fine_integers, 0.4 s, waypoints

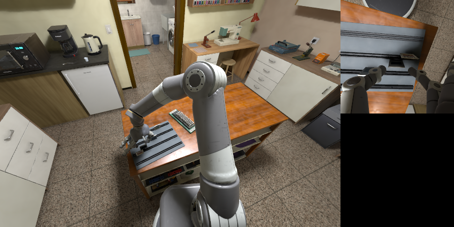R 463 307 86, -2 5 -100, -44 90 5, 58, tips 0 -41 176, 30 125 156, 0 39 178, -30 125 156. Camera 19 151 832, 68 -5 -73, -7 -100 0
46322,30661,8587,7013,-30474,-820,5753,0,-4140,17563,3034,12529,15638,0,3943,17849,-3034,12526,15641

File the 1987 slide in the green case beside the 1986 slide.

46522,30651,5878,7028,-30474,-914,5819,0,-4148,17553,3034,12557,15605,0,3955,17857,-3034,12557,15605
